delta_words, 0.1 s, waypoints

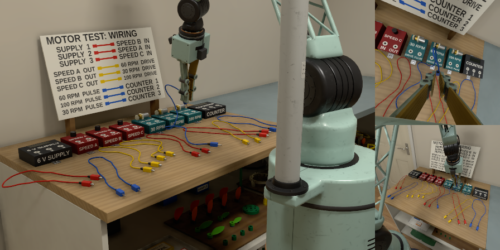R -9 356 1664, -8 94 32, 62 -20 76, 12. Camera 489, -1 27 96, 100 2 0

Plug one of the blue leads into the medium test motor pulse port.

R left 17 up 3 away 35 tipaway 4 cw 3 tipleft 12 close 12
